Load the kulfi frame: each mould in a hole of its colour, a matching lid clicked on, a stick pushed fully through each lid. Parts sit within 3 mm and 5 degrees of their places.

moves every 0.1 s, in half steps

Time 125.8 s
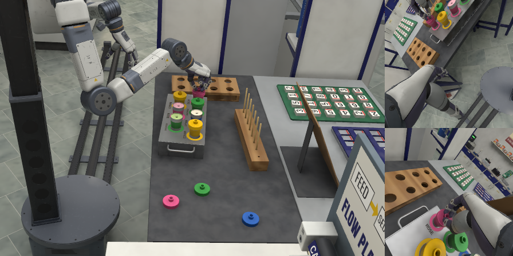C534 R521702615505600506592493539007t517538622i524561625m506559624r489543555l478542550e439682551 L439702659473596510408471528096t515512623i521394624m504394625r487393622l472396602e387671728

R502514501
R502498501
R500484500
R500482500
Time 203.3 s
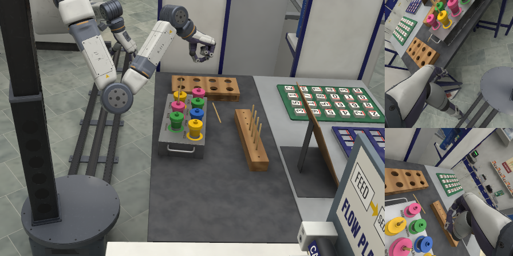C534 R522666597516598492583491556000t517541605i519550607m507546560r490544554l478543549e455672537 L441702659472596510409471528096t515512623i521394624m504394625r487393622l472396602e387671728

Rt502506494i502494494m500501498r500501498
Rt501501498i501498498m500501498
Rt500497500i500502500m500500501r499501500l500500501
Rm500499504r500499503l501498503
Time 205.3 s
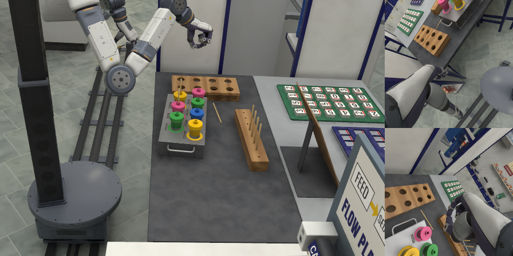C534 R521666625516598492583491556000t518539603i521550605m507544565r490542558l478541552e453672565 L439703687472596510409471528096t515512623i521394624m504394625r487393622l472396602e386671756

hold
Rt500498503
Rt500494501i499509501
R502492501t500491500i498512500
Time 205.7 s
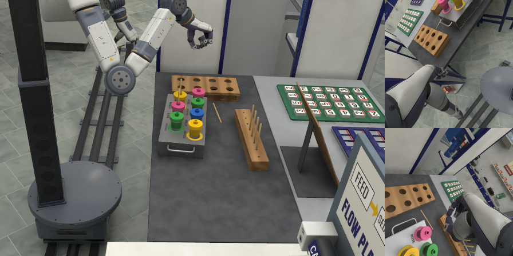C534 R521666625516598492583491556000t517537606i520555608m506544574r490541566l479539560e453672565 L439702687472596510409471528096t515512623i521394624m504394625r487393622l472396602e386671756

R505484503t500493500i498510500
R513508509501508502500
R522548516501516504500
R528582523504522505500
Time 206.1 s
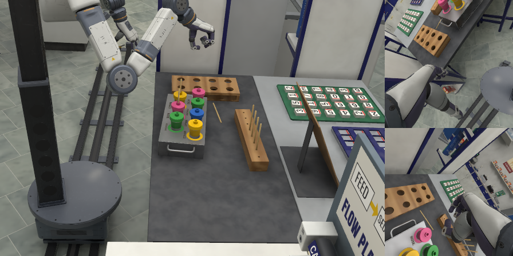C534 R523668627514599492586492551009t517530606i518565608m506544574r490541566l479539560e454672568 L439702687472596510409471528096t515512623i521394624m504394625r487393622l472396602e386671756

R530596524504524505500
R532604524504524505500t500501500
R532604524504524505500
R534604523503524503500
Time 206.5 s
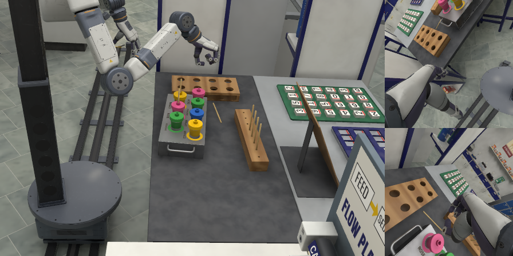C534 R529688631509599492593495537008t517531606i518565608m506544574r490541566l479539560e449677575 L439702687472596510409471528096t515512623i521394624m504394625r487393622l472396602e386671756

R534604523503524503500
R532604524501524504500
R532602524504524505500
R532602524504524505500
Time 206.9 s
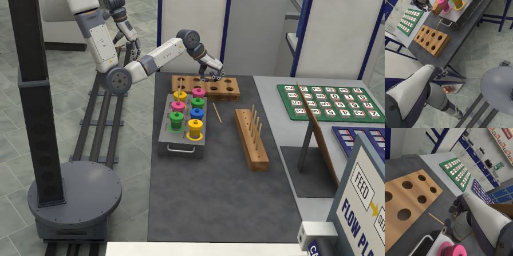C534 R536708636504600493598498521008t517531606i518565608m506544574r490541566l479539560e446681584 L439702687472596510409471528096t515512623i521394624m504394625r487393622l472396602e386671756

R532596522503522503500
R524576518502518501500
R519552513502512501500e512498519
R511526507e513494502
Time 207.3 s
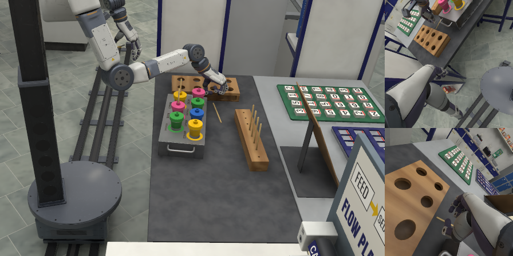C534 R540724640500600495600500508008t517531606i518565608m506544574r490541566l479539560e448682593 L439703687472596510409471528096t515512623i521394624m504394625r487393622l472396602e386671756

R504508501500502500500
R500500500
hold
hold
hold
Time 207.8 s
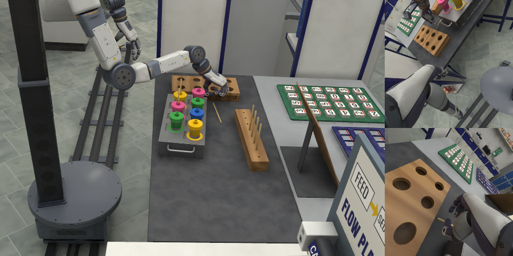C534 R541725640500600495600500508008t517531606i518565608m506544574r490541566l479539560e449681592 L439702687472596510409471528096t515512623i521394624m504394625r487393622l472396602e386671756

hold
R499512498
R499524496
R500536494
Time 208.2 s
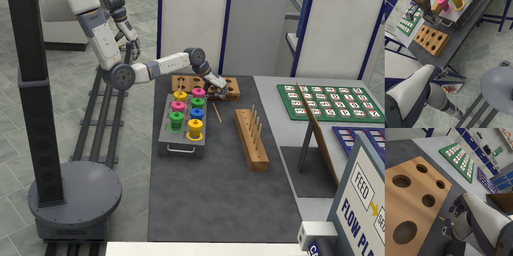C534 R541728639500600495600500508008t517531606i518565608m506544574r490541566l479539560e448681592 L439702687472596510409471528096t515512623i521394624m504394625r487393622l472396602e386671756

R501538496
R501538496
R499534498
R499524498
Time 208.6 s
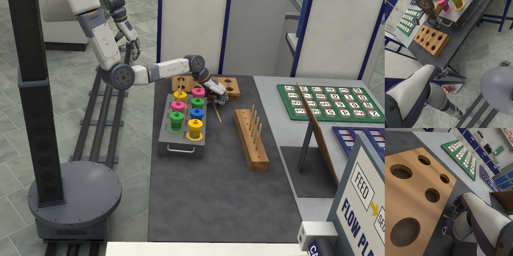C534 R541735639500600495600500508008t517531606i518565608m506544574r490541566l479539560e448681593 L439702687472596510409471528096t515512623i521394624m504394625r487393622l472396602e386671756

R500514500
R500506500
hold
Ri500500501
Rt500504500i500497500
hold
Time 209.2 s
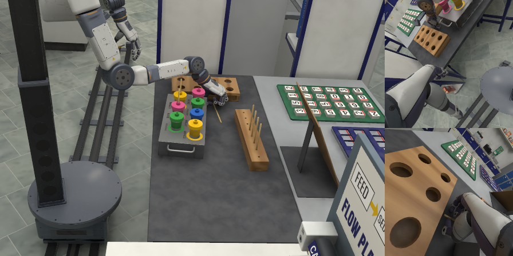C534 R541736639501600495600500508007t517532606i518564607m506544574r490541566l479539560e447681593 L439702687472596510409471528096t515512623i521394624m504394625r487393622l472396602e386671756

hold
Rt500502500i500498501
Ri500498501
Rt500498500i500502501
Rt500500499i500500499m500500499r500500499l500500499
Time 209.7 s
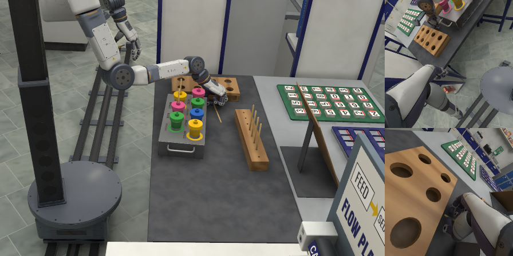C534 R541736639501600495600499508002t517535606i518561608m506543574r490541566l479539560e447681593 L439702687472596510409471528096t515512623i521394624m504394625r487393622l472396602e386671756

Rt501502499i501498499m500500497r500500497l500500497
hold
Ri500498500m500500497r500500497
Rm500500497r500500497l501501498
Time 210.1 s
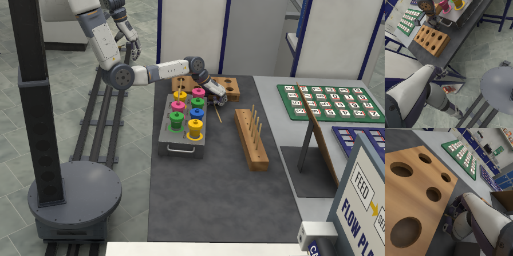C534 R541736639501600495600500508000t518537605i519560606m506544571r490540563l478539557e447681593 L439702687472596510409471528096t515512623i521394624m504394625r487393622l472396602e386671756

Rm500500497l501501498
Rm500500497r500500497l501501498
Ri500499500m500500497r500501497l500500498
Rm500500497l500500498
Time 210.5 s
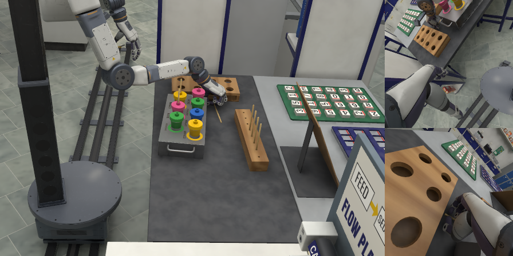C534 R541736639501600495600500508000t518537605i518559606m506544567r490541560l479540555e447681593 L439702687472596510409471528096t515512623i521394624m504394625r487393622l472396602e386671756

Rm500501498r500501498l500500498
Rt500501499i500499500m500501498r500501498l500501498
hold
Ri500499501
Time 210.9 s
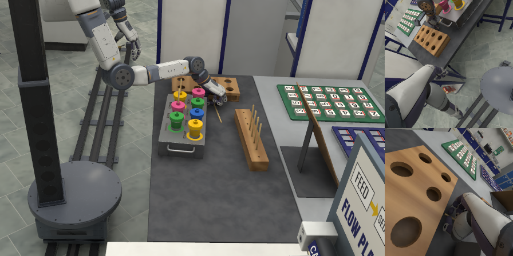C534 R541736639501600495600500508000t518538605i519558606m506545564r490542557l478541552e447681593 L439702687472596510409471528096t515512623i521394624m504394625r487393622l472396602e386671756

Ri500499500
Ri500498500
hold
Ri500498500
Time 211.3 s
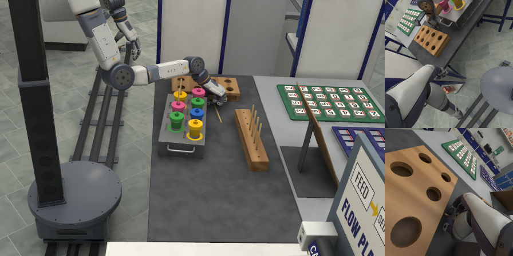C534 R541736639500600495600500508000t518538604i519557606m506545564r490542557l478541552e447681593 L439702687472596510409471528096t515512623i521394624m504394625r487393622l472396602e386671756

Rt500501500
R500502500
Ri500499500
R500500500
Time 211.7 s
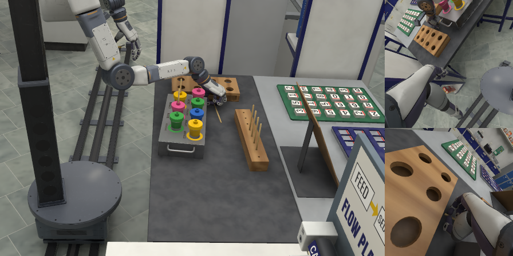C534 R541736639501600495600500508000t518539604i519556606m506545564r490542557l478541552e447681593 L439702687472596510409471528096t515512623i521394624m504394625r487393622l472396602e386671756

R500496500i500498500
R500492500
R500486500t500501500
R500484500t500502500
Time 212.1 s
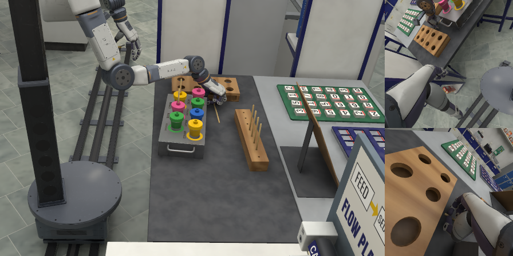C534 R541735639500600495600500508000t518538605i519556606m506545564r490542557l478541552e447681593 L439702687472596510409471528096t515512623i521394624m504394625r487393622l472396602e386671756

R502484499
R502488499
Ri501497499
Rt500502499
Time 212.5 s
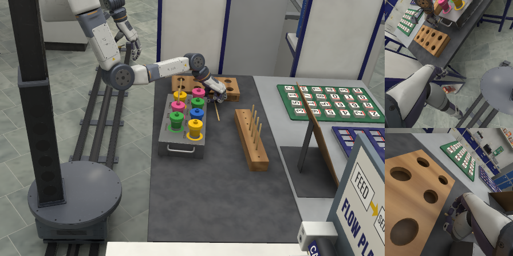C534 R541733639500600495600500508000t518539605i519556607m506545564r490542557l478541552e448681592 L439702687472596510409471528096t515512623i521394624m504394625r487393622l472396602e386671756

hold
Rt500503499
R500496500t500506497i500495497m500500501r500500501l501500501
R500482500t501515491i502486491m500500502l501499501
